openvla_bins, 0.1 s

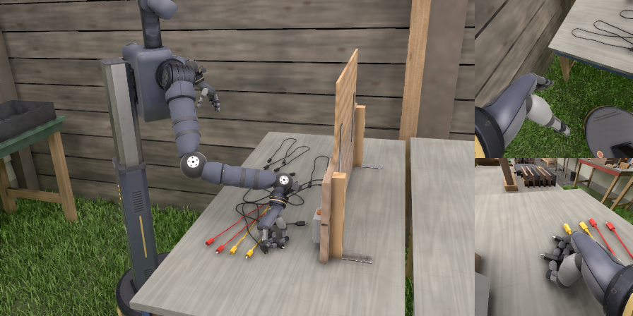R 134 292 1460, 31 95 -7, -85 25 -47, 3, tips 18 33 106, 18 59 107, 6 44 73, -10 40 65, -21 39 59. L -150 -264 2330, -5 100 -4, -83 -7 -55, 96, tips 15 12 123, 21 -106 124, 4 -106 125, -13 -107 122, -28 -104 102. Base. Camera 828, -5 -92 -38

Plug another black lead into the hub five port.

128 128 128 128 128 128 0 128 130 126 129 126 126 128 128 127 128 128 127 128 128 127 128 128 128 128 128 128 255 128 128 128 128 128 128 128 128 128 128 128 128 128 128 128 128 128 128
